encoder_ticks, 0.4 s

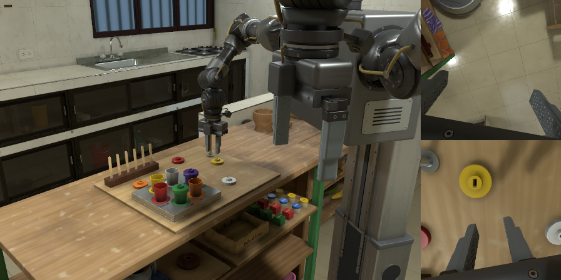R joints 63 95 -112 114 -43 -16 61, 208 -571 94, 0 0 -100, -66 75 0, 35. L joints -11 136 18 124 -63 37 145, 380 423 490, 0 0 -100, 0 100 0, 110. Torso joints 933. Base. Camera 618 836 677, -26 -90 -35, -96 27 0
2764,3129,773,3345,1562,1871,2737,35,1923,3594,2258,3457,1332,2472,3703,110,933,0,0,2048

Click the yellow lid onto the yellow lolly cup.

2706,3137,715,3245,1694,1932,2528,35,1922,3594,2258,3456,1333,2472,3702,110,933,0,0,2048
